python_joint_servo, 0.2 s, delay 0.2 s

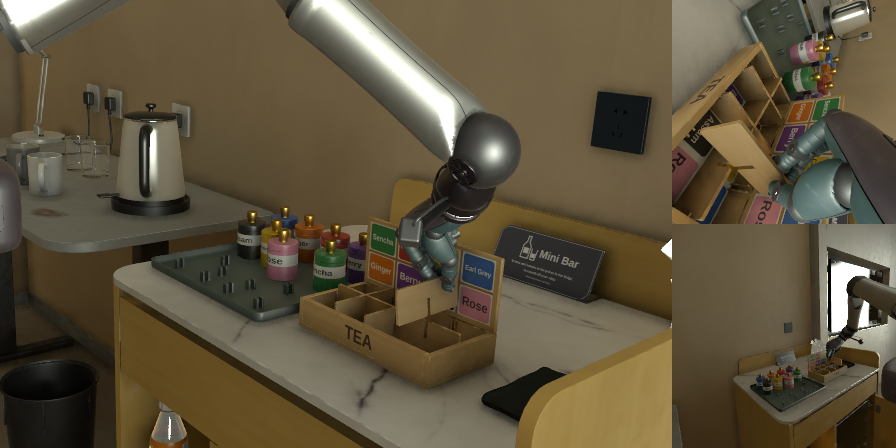R joints 24 66 -27 68 -106 -79 5, 595 -253 100, 49 -1 -87, 0 100 -1, 0, tips 15 39 124, 24 52 126, 5 53 125, -9 40 58, -20 38 54. Torso joints 731. Base. Camera -142 -871 417, 65 72 -25, 75 -66 5
arm.servo_j([0.425, 1.147, -0.478, 1.195, -1.855, -1.376, 0.081])
arm.gripper.move(0.000)
arm.move_thumb(0.015, 0.039, 0.124)
arm.move_index(0.024, 0.052, 0.126)
arm.move_middle(0.005, 0.053, 0.125)
arm.move_ring(-0.009, 0.040, 0.058)
arm.move_little(-0.020, 0.038, 0.054)
torso.move(0.731)
base.move(0.000, 0.000, 0.000)

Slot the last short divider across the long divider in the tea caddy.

arm.servo_j([0.465, 1.229, -0.459, 1.073, -1.864, -1.459, 0.159])
arm.move_thumb(0.018, 0.059, 0.115)
arm.move_index(0.021, 0.041, 0.122)
arm.move_middle(0.005, 0.045, 0.121)
arm.move_ring(-0.010, 0.041, 0.058)
arm.move_little(-0.020, 0.039, 0.054)
